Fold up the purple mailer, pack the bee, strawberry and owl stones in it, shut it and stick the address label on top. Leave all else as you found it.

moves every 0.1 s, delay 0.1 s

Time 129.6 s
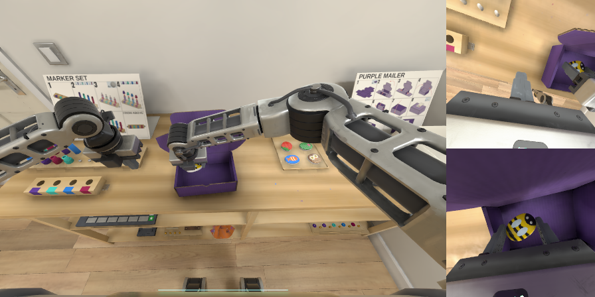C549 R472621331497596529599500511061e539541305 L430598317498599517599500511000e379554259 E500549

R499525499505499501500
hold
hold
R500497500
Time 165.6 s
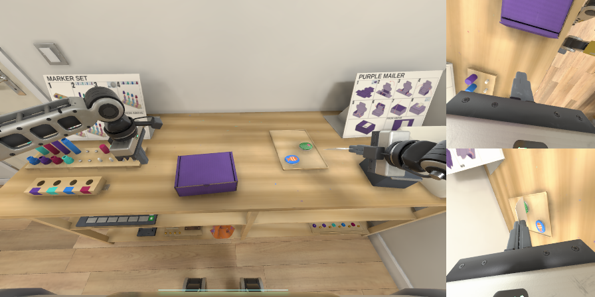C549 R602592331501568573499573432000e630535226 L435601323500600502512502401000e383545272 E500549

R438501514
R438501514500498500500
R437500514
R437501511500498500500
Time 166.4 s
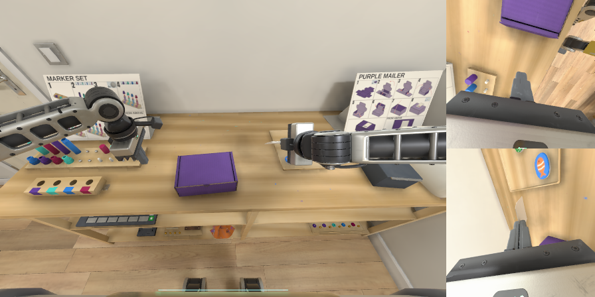C549 R548593339497568573503573432000e616530276 L435601323500600502512502401000e383545272 E500549

R437501487e449501547
R438501487500498500500e443502542
R437501487500498500500e441508535
R437501486500497500500e440510528
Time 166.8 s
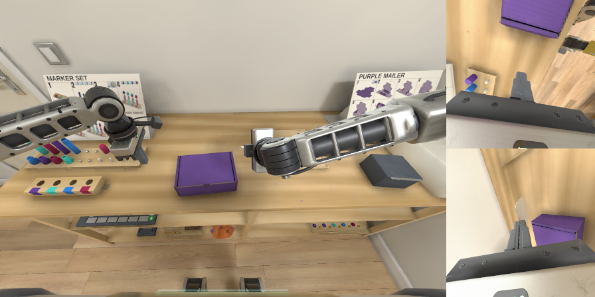C549 R521593333495568573505573432000e594531296 L435601323500600502512502401000e383545272 E500549

R437501486
R440501487500498500500
R452500489
R469500492500498500500
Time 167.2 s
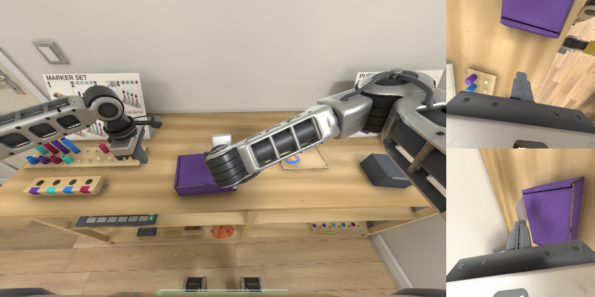C549 R495593327493568573507573432000e568535306 L435600323500600502512502401000e383545272 E500549

R485500496
hold
hold
hold
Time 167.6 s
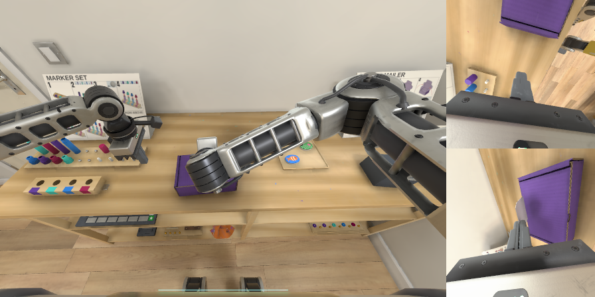C549 R489593326492568573508573432000e559536307 L435600323500600502512502401000e383545272 E500549

hold
R499505501
R499510501
R499511499
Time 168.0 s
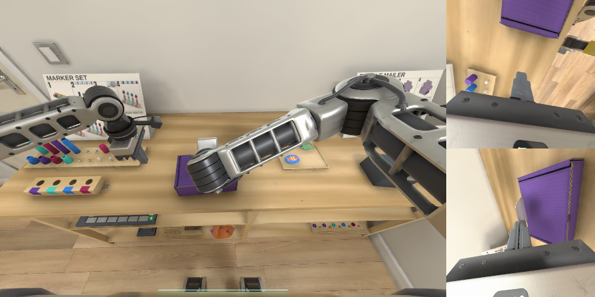C549 R489595326492568573508573432000e559537307 L435600323500600502512502401000e383545272 E500549

R500511496
R500511495
R501513494
R501515493
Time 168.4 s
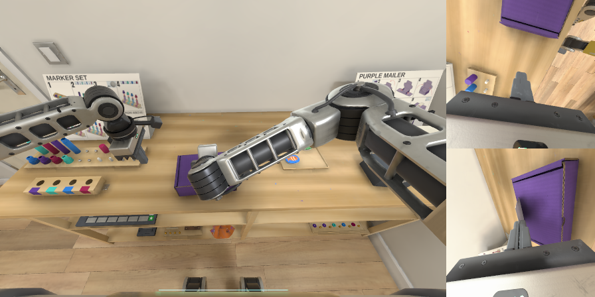C549 R489599325492568573508573432000e558540307 L435600323500600502512502401000e383545272 E500549

R501517492
R501519491
R501518491
R501515492
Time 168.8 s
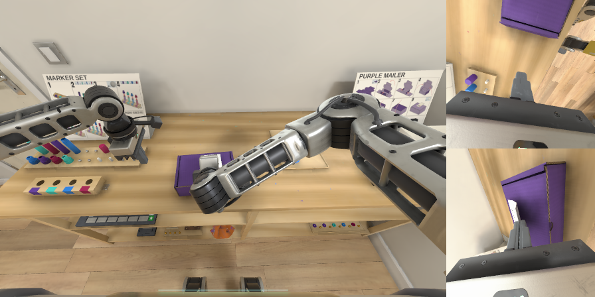C549 R489607321492568573508573432000e557545306 L435600323500600502512502401000e383545272 E500549

R501510494500500501514
R500505497
R500502499
hold
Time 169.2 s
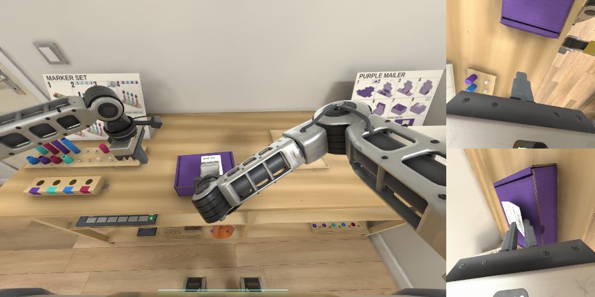C549 R489611319492568573507573432014e556548305 L435600323500600502512502401000e383545272 E500549

R500499499
R501497493
R501494485e492490502
R502491478e483481503
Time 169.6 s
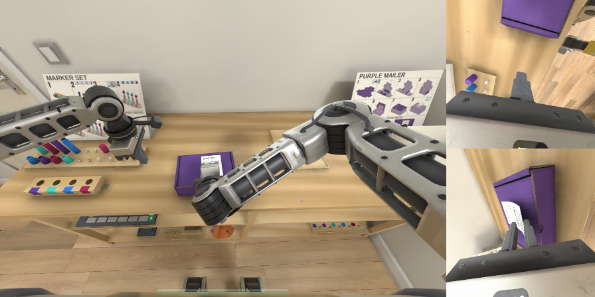C549 R490610317492568573507573432014e556548305 L435600323500600502512502401000e383545272 E500549

R506487475499500499510e485476504 L503500500
R522482478493500499500e511474504 L522501502
R539477485488500498511 L543502505
R549478496484499497500 L554502507
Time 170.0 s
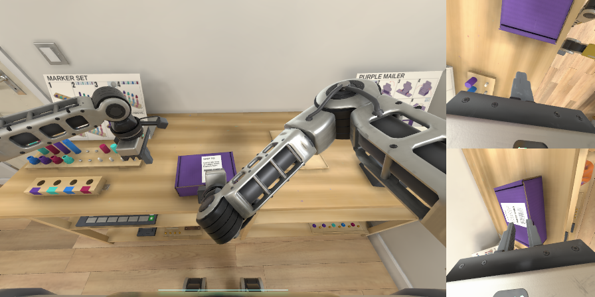C548 R496604307492573568508569428034e554539307 L441601324500600502511502401000e385546274 E500549

R549482507483497496508 L554502506
R546486519483494495500 L552502506
R544491527483492495507 L553503505e539505529
R544492531483492495500 L553503506
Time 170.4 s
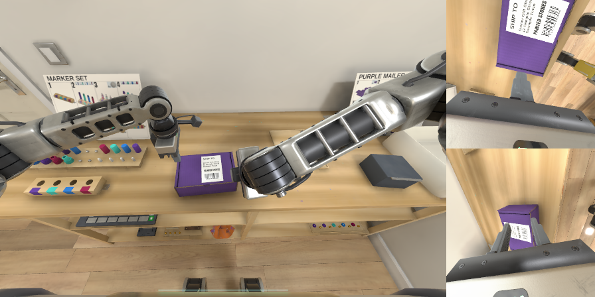C549 R516597312494587548517548414049e582525302 L464602326500600502512502401000e399550288 E500549

R544492532484492495508 L552504506
R543492532484492495500 L546514505
R541493530484492495503 L536525504
R533494524487493496500 L520528502
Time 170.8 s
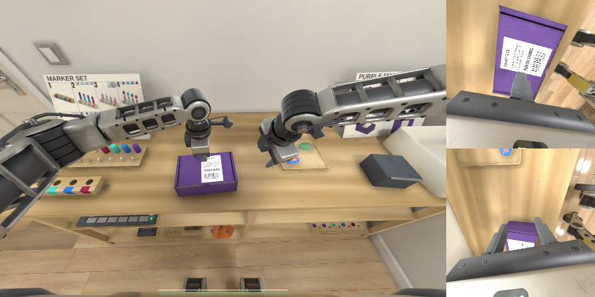C549 R535593325496597525530525408060e601518291 L485607329499600502512502401000e417553298 E500549

R523496516491495497500 L507525501
R511498507496497498500 L500523500
R504499502 L499518500
L499503500500501500500
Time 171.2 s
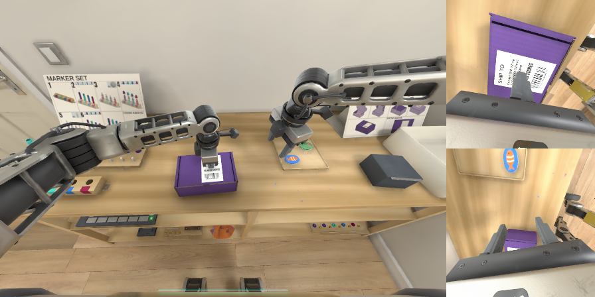C549 R543592331498599514536514408060e604517288 L488617329500600502512502401000e423558298 E500549

L500494499500501500538
L500500500
L500508500
L500502500
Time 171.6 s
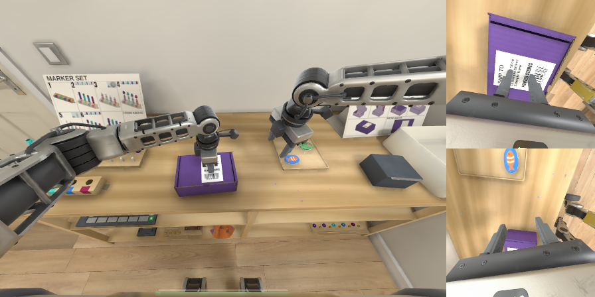C549 R543592331498599514536514408060e604517288 L488617329500600502511502401038e423558298 E500549

L500494500500500500540
L500500500500500500540
L500508500500500500517
L500498500
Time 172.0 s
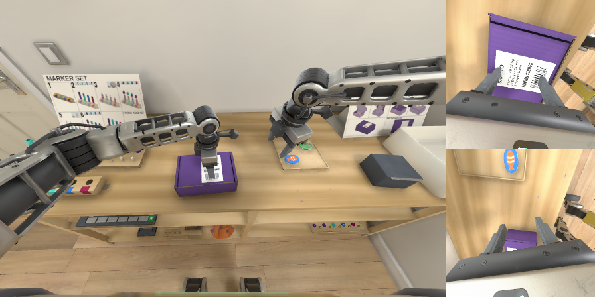C549 R543592331498599514536514408060e604517288 L488617329500600503511503401084e423559298 E500549

L499482500
L492465499500498500500e489483503
L482457497501497500493e480478501
L467465494502496500500
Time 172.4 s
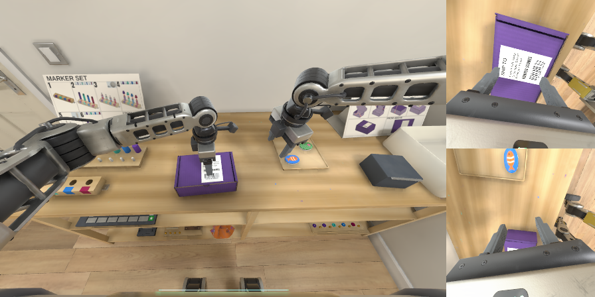C549 R543592331498599514536514408060e604517288 L486607329499600503512503401084e421556298 E500549

L455478492502494500489
L449487491502493500500
L448490490503493500495
L448491490503493500500
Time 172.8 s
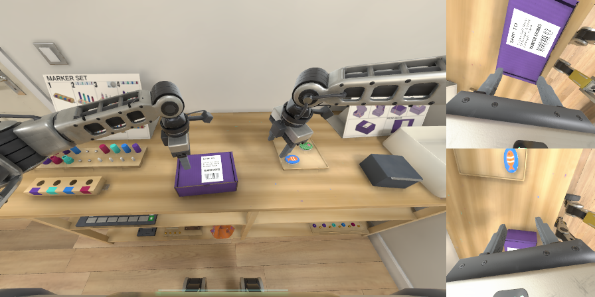C549 R543592331498599514536514408060e604517288 L467598325499600507521507402067e405550292 E500549

L448491490503492500495
L447491491503492500500
L449491491503493500500
L460492493502495500500
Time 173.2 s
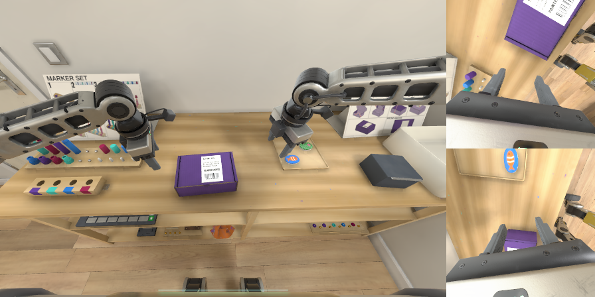C549 R543592331498599514536514408060e604517288 L444594321499599512532512406062e387546277 E500549

L473495495501497500500
L486497498500498500500
L495499499500499500497
L500500500500500500497
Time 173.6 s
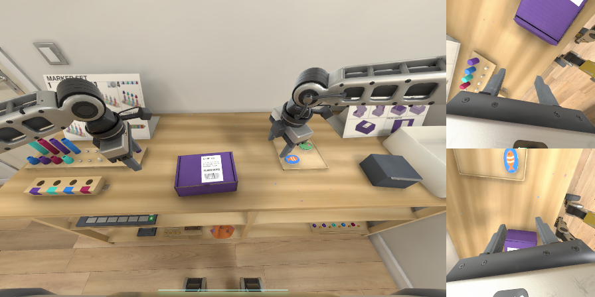C549 R543592331498599514536514408060e604517288 L434592319499599514536513408062e379542266 E500549

hold
hold
hold
hold
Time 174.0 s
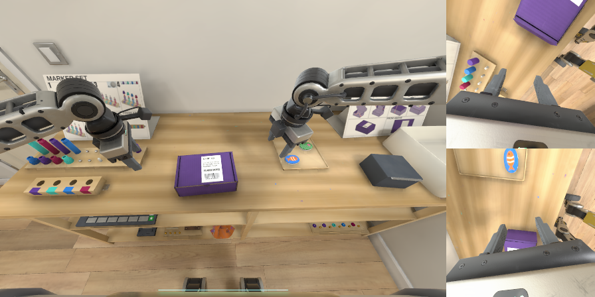C549 R543592331498599514536514408060e604517288 L434592319499599514536513408059e379542266 E500549

hold
hold
hold
hold
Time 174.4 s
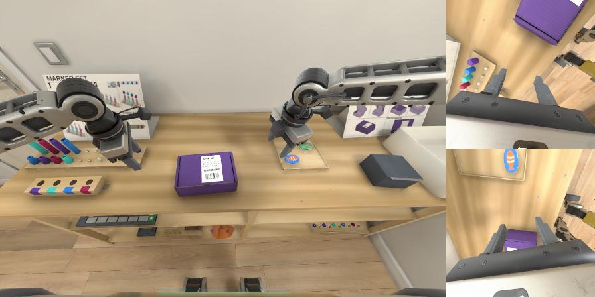C549 R543592331498599514536514408060e604517288 L434592319499599514536513408059e379542266 E500549

done
